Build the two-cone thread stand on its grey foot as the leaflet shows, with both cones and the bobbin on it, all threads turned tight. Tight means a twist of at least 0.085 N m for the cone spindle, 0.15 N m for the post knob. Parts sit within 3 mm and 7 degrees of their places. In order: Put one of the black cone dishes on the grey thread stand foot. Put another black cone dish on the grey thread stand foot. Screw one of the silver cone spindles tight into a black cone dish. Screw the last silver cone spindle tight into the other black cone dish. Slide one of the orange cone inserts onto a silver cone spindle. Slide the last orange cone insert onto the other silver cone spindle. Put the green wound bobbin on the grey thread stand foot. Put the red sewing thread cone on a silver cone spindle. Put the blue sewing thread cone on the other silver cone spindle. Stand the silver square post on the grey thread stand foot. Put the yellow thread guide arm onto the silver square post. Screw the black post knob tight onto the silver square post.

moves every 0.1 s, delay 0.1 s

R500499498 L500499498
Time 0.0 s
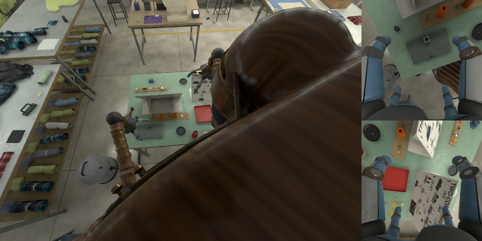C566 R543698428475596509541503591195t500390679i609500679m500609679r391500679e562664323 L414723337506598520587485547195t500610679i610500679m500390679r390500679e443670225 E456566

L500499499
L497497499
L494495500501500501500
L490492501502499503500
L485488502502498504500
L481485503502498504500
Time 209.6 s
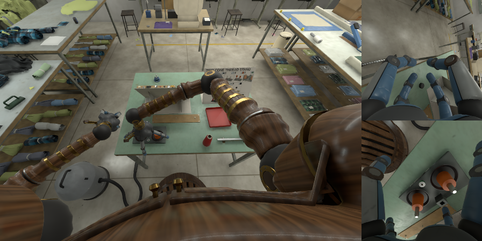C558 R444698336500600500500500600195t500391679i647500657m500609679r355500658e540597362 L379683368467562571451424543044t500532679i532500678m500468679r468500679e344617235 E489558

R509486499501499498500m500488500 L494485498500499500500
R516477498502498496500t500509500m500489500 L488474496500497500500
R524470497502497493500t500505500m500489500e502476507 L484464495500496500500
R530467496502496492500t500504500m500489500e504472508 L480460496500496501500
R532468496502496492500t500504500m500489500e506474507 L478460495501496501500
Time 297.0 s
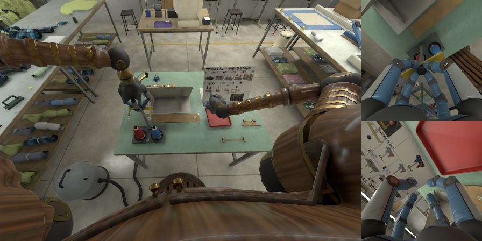C559 R564681405504562579403520489044t500468679i532500679m500532679r468500679e644576329 L442639361500600499598500517023t500520678i522500678m500478678r479500679e362533306 E489558

L500499499501522499500
L500499498500538499500e498508501
L499499498500544500500
L499499499500545500500e499509502
L500499499500545500500
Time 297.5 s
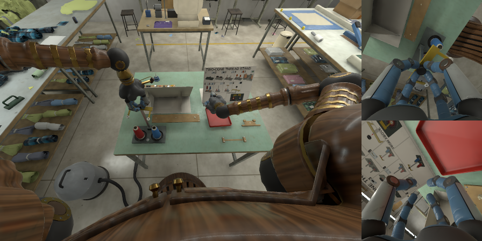C559 R564681405504562579403520489044t500468679i532500679m500532679r468500679e644576329 L442639361500600500592500460023t500520678i522500678m499478678r479501679e360535306 E489558

L500499499500545500500e499509502
L499499499500545500500m502511494
L499499499500545500500e501507503
L499499499500545500500
L500499499500545500500e501507503
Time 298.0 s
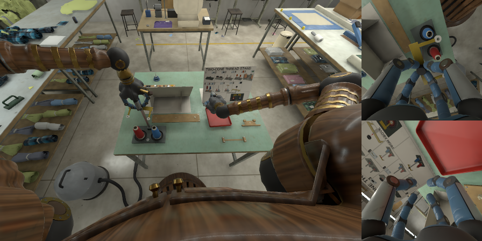C559 R564681405504562579403520489044t500468679i532500679m500532679r468500679e644576329 L442639362500600499519499402023t500520679i522500679m500478678r479500679e359540306 E489558

L500499499500545500500
L500499498500545500500e500506502
L499499498500545500500
L499499499500546500500e499506501
L500499499500545500500
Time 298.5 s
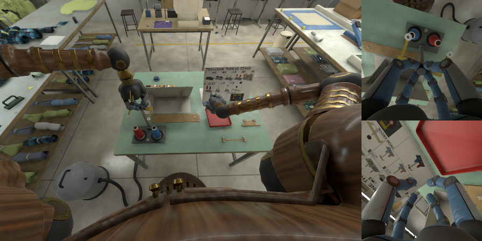C559 R564681405504562579403520489044t500468679i532500679m500532679r468500679e644576329 L442639361500600499443499418023t500520679i522500679m500478678r479500679e358543306 E489558

L500499498500545500500e499506501
L500499498500545500500
L499499499500545500500e499506501
L499499499500545499500e499503500
L500499499500545500500
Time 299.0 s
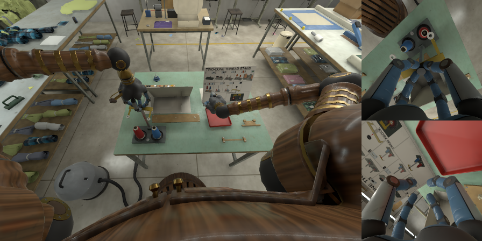C559 R564681405504562579403520489044t500468679i532500679m500532679r468500679e644576329 L442639361499600499400499492023t500520679i522500679m500478678r479500679e358546306 E489558

L500499499501545500500e500505501
L500499498501545500500
L499499498500545500500e500505501
L499499499500545500500
L499499499500545500500e500504501
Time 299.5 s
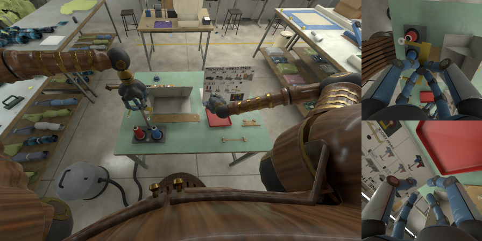C559 R564680405504562579403520489044t500468679i532500679m500532679r468500679e644576329 L442639362499600500437500578023t500520678i522500679m500478678r479500679e357548306 E489558

L499499498500545500500
L500499498500545500500e500503501
L500499499500545499500
L500499499500545499500e499505500
L499499498500545500500
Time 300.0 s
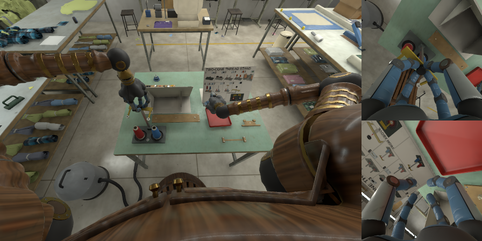C559 R564681405504562579403520489044t500468679i532500679m500532679r468500679e644576329 L442639362500600500520500598023t500520679i522500679m500478678r479500679e356550305 E489558

L499499498500545500500e502503502
L500499499500544500500t500494497i490500495m501509496r509500496
L499499499500530500500t500498499i496500499m500503499r503500499
L499499498500513500500t500501500i501500500m500499500r499500500
L499499498500502500500t500501500e501497501
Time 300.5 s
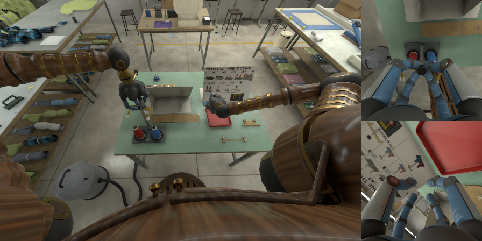C559 R564680405504562579403520489044t500468679i532500679m500532679r468500679e644576329 L442639362500600500574501568024t500521679i522500679m500477679r479500679e356551305 E489558

L500499499500494500500t500502499i502500499m500498499r498500499
L500500499500479500500t500502500i502500500m500498500
L499500499500463500500t500506500i505500500m500495500r494500500e499501500
L499499499501456500500
L499499498501455500500m500497500e500498500
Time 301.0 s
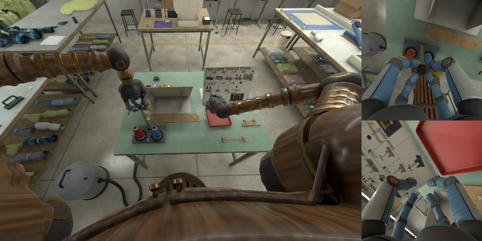C559 R564681405504562579403520489044t500468679i532500679m500532679r468500679e644576329 L442639362500600500542500591033t500526679i526500679m500473678r475500679e356551305 E489558

L500500498500455500500t500502500
L500499499500455500500e503498503
L500499499500455500500
L499499499500455500500e501497501
L499500499500455500500
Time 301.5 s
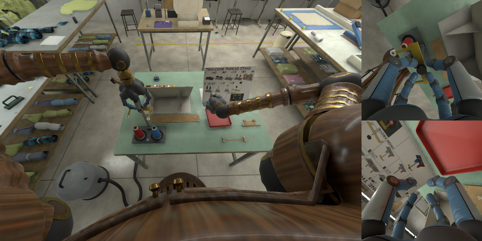C559 R564681405504562579403520489044t500468679i532500679m500532679r468500679e644576329 L442639361499600500456500590038t500529679i528500679m500471678r472500679e357549306 E489558

L500499499500455500500e502497502
L500499499500455500500
L499499498500455500500e503497502
L499500498500455500500
L499499499500455500500e501497501
